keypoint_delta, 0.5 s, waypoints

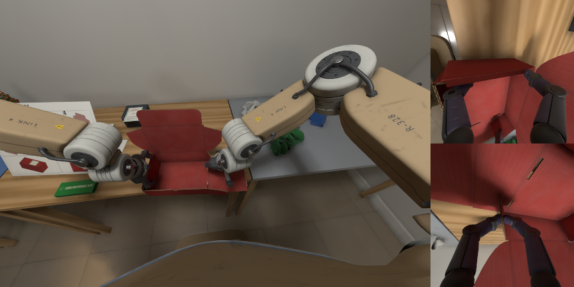R -6 518 316, -26 85 46, -93 -9 -36, 0, tips 0 -6 146, 0 7 146. L -251 504 279, -5 88 47, -18 -47 86, 79, tips 0 49 146, 0 -47 147. Base. Head -7 51. Camera 1373, 0 78 63, 100 0 0

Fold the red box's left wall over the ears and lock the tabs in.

R500503500500501500500501500t500520489i500470482 L498502501508513481491494506t500493500i500501500 B500500500
